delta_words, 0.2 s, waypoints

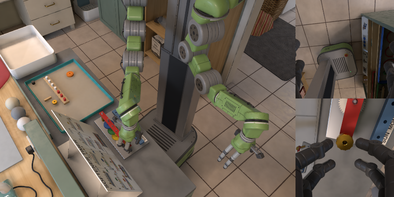R -51 1039 590, 0 100 0, 59 0 81, 32, tips 18 -24 146, 18 24 146, -18 23 146, -18 -23 147. L 402 1010 527, 0 100 0, -86 0 -51, 126, tips 18 74 147, 18 -74 147, -18 -74 147, -18 74 147. Base. Camera 1135, 2 77 63, 100 -2 0

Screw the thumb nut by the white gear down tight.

R right 3 down 1 away 9 ccw 29t500500500i500500500m500500500r500500500 L right 0 tipaway 0
